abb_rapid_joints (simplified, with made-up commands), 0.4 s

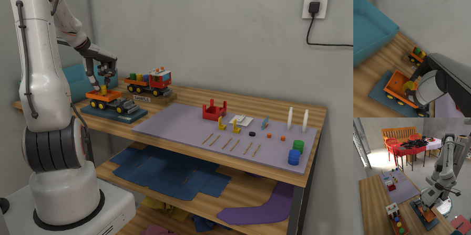R joints -45 6 108 -52 50 53, 527 357 119, 2 -2 -100, 100 4 2, 12, tips 21 44 176, 21 91 178, 10 63 89, -14 60 80, -31 59 73. Torso joints 375. Base. Camera -258 -545 465, 76 51 -40, 55 -84 -3
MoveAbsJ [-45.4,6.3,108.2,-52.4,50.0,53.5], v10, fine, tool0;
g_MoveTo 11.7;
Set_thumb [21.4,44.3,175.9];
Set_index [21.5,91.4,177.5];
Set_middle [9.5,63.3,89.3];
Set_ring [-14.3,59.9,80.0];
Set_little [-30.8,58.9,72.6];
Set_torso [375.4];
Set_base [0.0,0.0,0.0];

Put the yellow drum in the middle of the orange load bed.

MoveAbsJ [-45.4,6.8,108.8,-52.8,49.1,54.7], v20, fine, tool0;
g_MoveTo 0.0;
Set_thumb [22.1,52.6,173.7];
Set_index [22.7,82.6,175.5];
Set_middle [9.5,63.5,89.4];
Set_ring [-14.6,60.3,79.6];
Set_little [-30.2,58.8,72.6];
Set_base [0.0,-0.2,0.0];
